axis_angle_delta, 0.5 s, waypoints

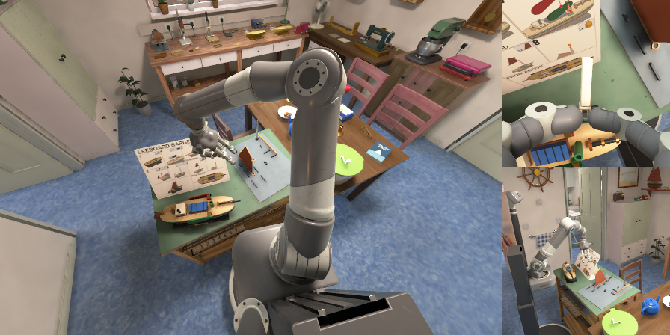R 536 221 257, 7 -9 -99, -27 -96 7, 5, tips 0 -16 158, 30 97 176, 0 12 160, -30 98 175. Camera 11 142 870, 56 -11 -82, -20 -98 0

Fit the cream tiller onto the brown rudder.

position: -8.7 10.9 -0.3; rotation: -0.02 -0.01 -1.00 30.6; gripper: 0.0; thumb: 0.0 0.4 -0.3; index: 0.0 0.0 0.0; middle: 0.0 -0.5 -0.3; ring: 0.0 0.0 0.0
